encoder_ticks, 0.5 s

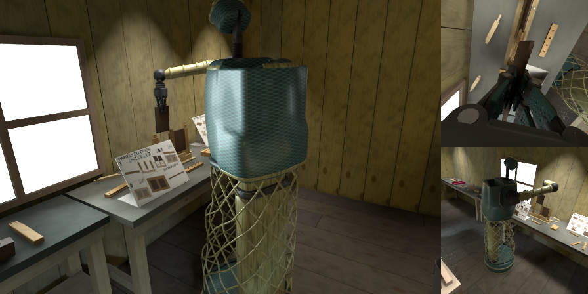R joints 107 16 76 84 110 81 132, 789 99 444, -3 6 -100, -93 -38 1, 6. Torso joints 818. Base. Camera -1017 829 738, 79 -53 -29, -57 -82 -4
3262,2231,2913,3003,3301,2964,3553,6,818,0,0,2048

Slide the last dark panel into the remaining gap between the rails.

3249,2231,2902,3009,3289,2947,3557,0,818,0,0,2048
